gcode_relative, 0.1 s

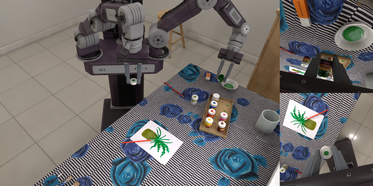R 449 51 243, 0 0 -100, -10 -99 0, 30. L 250 499 70, 54 -37 -76, 53 85 -4, 30. Camera 1125 50 803, -73 3 -68, 4 100 0

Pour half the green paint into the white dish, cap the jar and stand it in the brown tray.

T1 G91 G1 X0.0 Y0.0 Z0.0 A0.0 B0.0 C0.0 S23.8
T2 G91 G1 X13.7 Y-28.4 Z5.6 A-1.6 B-1.0 C-5.1 S23.1
